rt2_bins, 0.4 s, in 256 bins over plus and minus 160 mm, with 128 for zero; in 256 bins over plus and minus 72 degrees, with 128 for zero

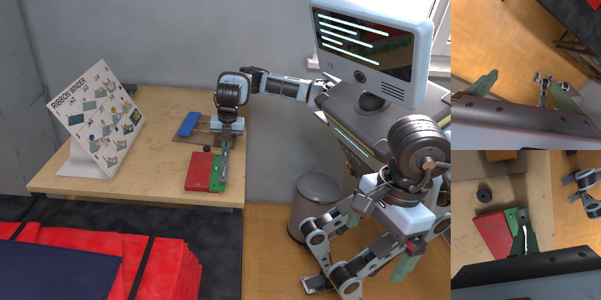R 517 -215 67, 0 0 -100, -94 34 0, 5. L 443 402 256, 0 0 -100, 0 -100 0, 110. Base. Camera 819 681 698, -26 -79 -56, -96 29 4

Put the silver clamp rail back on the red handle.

0 142 123 126 128 128 128 255 128 128 128 128 128 128 0 128 128 128
